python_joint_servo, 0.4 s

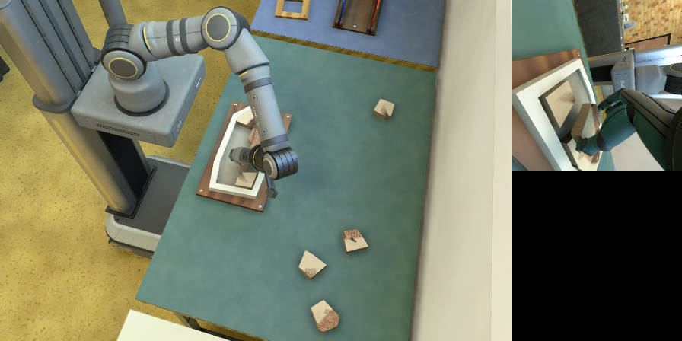R joints -16 66 -54 87 45 104 117, 380 -77 67, 0 53 -85, -100 0 0, 38, tips 12 4 104, 13 70 105, 5 38 53. Torso joints 569. Base. Camera 559 -627 1025, -13 47 -87, 96 27 0
arm.servo_j([-0.276, 1.145, -0.936, 1.527, 0.778, 1.816, 2.040])
arm.gripper.move(0.038)
arm.move_thumb(0.012, 0.004, 0.104)
arm.move_index(0.013, 0.070, 0.105)
arm.move_middle(0.005, 0.038, 0.053)
torso.move(0.569)
base.move(0.000, 0.000, 0.000)

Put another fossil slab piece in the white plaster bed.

arm.servo_j([-0.236, 1.135, -0.907, 1.536, 0.787, 1.796, 2.076])
arm.gripper.move(0.023)
arm.move_thumb(0.013, 0.024, 0.103)
arm.move_index(0.014, 0.051, 0.104)
